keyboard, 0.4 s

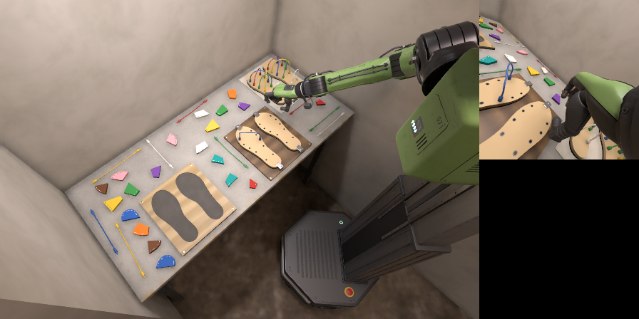R 159 991 820, -23 97 5, -89 -23 40, 30, tips 16 17 107, 16 80 112, 7 43 74, -10 40 66. Base. Camera 1105, 1 87 49, 100 -1 0

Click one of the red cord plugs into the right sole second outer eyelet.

> d27 f25 w15 k2 e7 l4 x14 thumb -1 1 0 index 0 -4 0
